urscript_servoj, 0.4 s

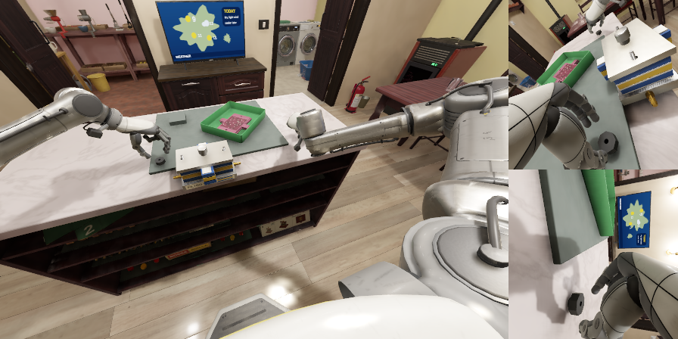R joints 73 80 -97 117 15 -65 54, 678 -437 40, 27 -67 -69, 94 33 6, 29, tips 14 20 134, 16 82 135, 7 47 80, -11 43 71. L joints 70 55 -57 95 100 -63 -22, 696 159 64, 0 0 -100, -31 95 0, 45, tips 14 -20 134, 25 -81 135, 6 -82 135, -11 -43 72. Torso joints 626. Base. Head -19 46. Camera 132 -26 466, 66 -22 -72, -32 -95 0
servoj([1.2750, 1.3877, -1.6930, 2.0410, 0.2705, -1.1329, 0.9352]) # right
rq_move(185) # right
set_thumb([0.014, 0.020, 0.134]) # right
set_index([0.016, 0.082, 0.135]) # right
set_middle([0.007, 0.047, 0.080]) # right
set_ring([-0.011, 0.043, 0.071]) # right
servoj([1.2237, 0.9657, -0.9919, 1.6509, 1.7372, -1.0971, -0.3886]) # left
rq_move(144) # left
set_thumb([0.014, -0.020, 0.134]) # left
set_index([0.025, -0.081, 0.135]) # left
set_middle([0.006, -0.082, 0.135]) # left
set_ring([-0.011, -0.043, 0.072]) # left
set_torso([0.626])
set_base([0.000, 0.000, 0.0000])
set_head([-0.3253, 0.7980])

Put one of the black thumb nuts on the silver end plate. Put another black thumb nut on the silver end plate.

servoj([1.3178, 1.4663, -1.6381, 2.0051, 0.5923, -0.8817, 0.8509]) # right
rq_move(184) # right
servoj([1.2237, 0.9652, -0.9920, 1.6501, 1.7372, -1.0972, -0.3890]) # left
set_ring([-0.011, -0.044, 0.071]) # left
set_base([0.000, 0.000, 0.0004])
set_head([-0.3240, 0.7979])
